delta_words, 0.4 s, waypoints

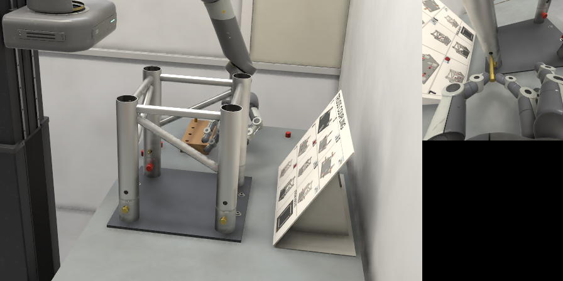R 110 679 1544, -3 52 -85, -95 26 19, 9, tips 0 -18 175, 30 95 176, 0 15 177, -30 107 171. Base. Camera 775, 2 41 91, 100 -4 0

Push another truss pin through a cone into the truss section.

R right 1 up 3 near 5 tipnear 1 cw 2 close 9t500519492i500500500m500471486r500500500 B500500500
